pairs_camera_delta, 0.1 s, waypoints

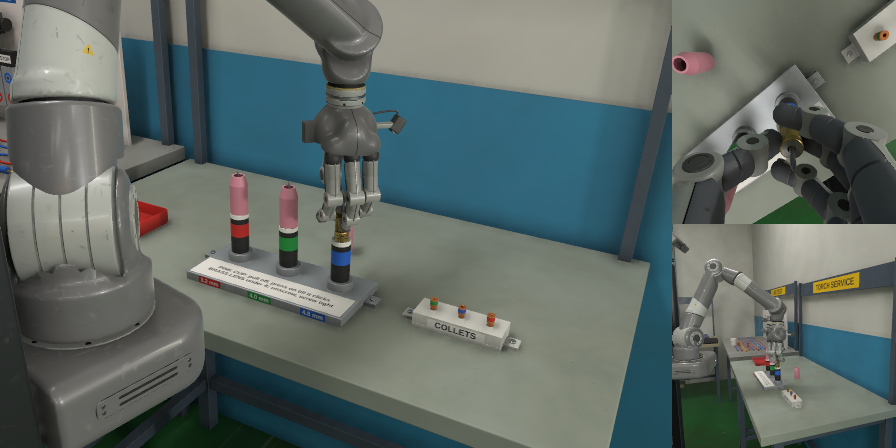R 8 -19 1067, -3 91 41, 34 39 -85, 15, tips 0 -13 173, 30 -1 170, 0 25 179, -30 -2 171. Camera 570, 3 -91 -41

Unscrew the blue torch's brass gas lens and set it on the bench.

position x=-2 y=+1 z=-5 rotation rx=+1.5 ry=-37.3 rz=-16.6 grip=-15 thumb thumb_x=+0 thumb_y=+25 thumb_z=-13 index index_x=+0 index_y=+1 index_z=+0 middle middle_x=+0 middle_y=-31 middle_z=-12 ring ring_x=+0 ring_y=+0 ring_z=+0
